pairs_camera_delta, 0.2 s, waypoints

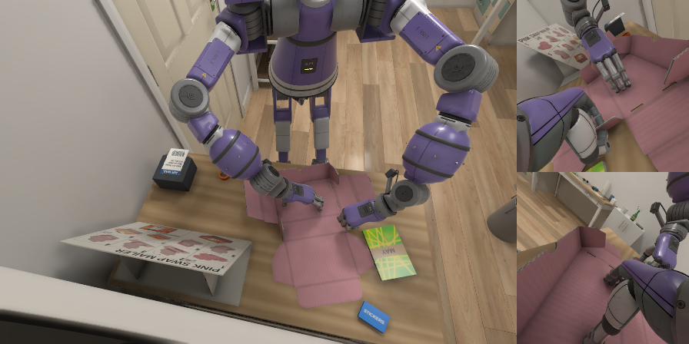R 147 108 878, 12 54 83, 99 -6 -10, 96, tips 16 -8 123, 21 106 124, 4 106 125, -12 107 121. L 294 159 812, 10 53 84, 99 -16 -1, 0, tips 17 -35 107, 19 -54 109, 6 -44 74, -10 -40 66. Base. Camera 828, -10 -53 -84

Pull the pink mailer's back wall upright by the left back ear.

R: position x=-3 y=+7 z=+18 rotation rx=+1.3 ry=-3.1 rz=+1.6 grip=-1 thumb thumb_x=-1 thumb_y=+1 thumb_z=+0 index index_x=+0 index_y=+0 index_z=+0 middle middle_x=-1 middle_y=-6 middle_z=+3 ring ring_x=+0 ring_y=+0 ring_z=+0 | L: position x=+1 y=+2 z=+0 rotation rx=+0.1 ry=+0.0 rz=+0.0 thumb thumb_x=+2 thumb_y=-12 thumb_z=-8 index index_x=+3 index_y=+12 index_z=-9 middle middle_x=+0 middle_y=+0 middle_z=-3 ring ring_x=+0 ring_y=+0 ring_z=-3 | base forward=+0 left=+0 turn_left=+0.0
